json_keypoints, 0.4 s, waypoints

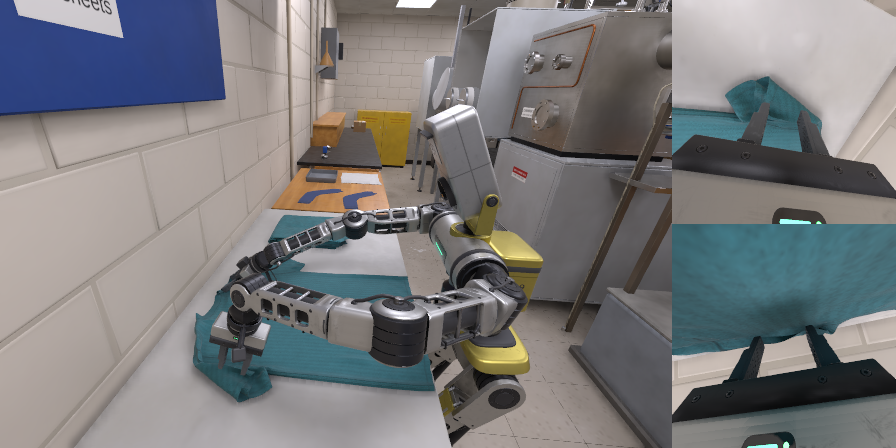R 768 -105 869, 79 0 -62, 0 100 0, 59. L 603 284 933, 26 0 -97, 97 0 26, 40. Base. Camera 365 760 1501, 4 -91 -41, -100 -6 4
{"right": {"points": [674.0, -105.3, 942.9, 768.2, -144.8, 868.6, 768.4, -65.9, 868.7]}, "left": {"points": [571.2, 284.3, 1049.3, 631.7, 284.2, 941.4, 573.5, 284.5, 925.6]}, "base": [0.0, 0.0, 0.000]}

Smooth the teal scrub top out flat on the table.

{"right": {"points": [680.6, -105.1, 941.2, 776.1, -145.1, 868.9, 776.3, -66.3, 868.6]}, "left": {"points": [571.1, 284.3, 1048.2, 631.6, 284.3, 940.3, 573.5, 284.5, 924.5]}, "base": [-0.2, 0.0, 0.000]}
